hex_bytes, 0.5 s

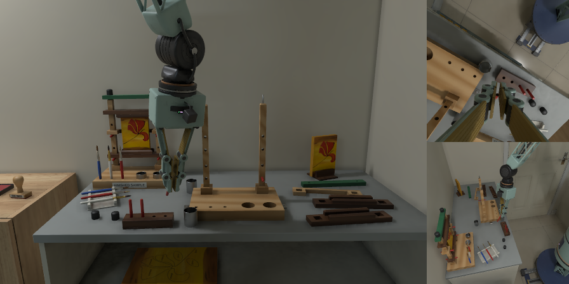R -113 285 768, -12 99 12, -92 -6 -39, 6. Base. Camera 402, 0 23 97, 100 2 0

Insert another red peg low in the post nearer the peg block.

81470284074C458A3DFF4800800800
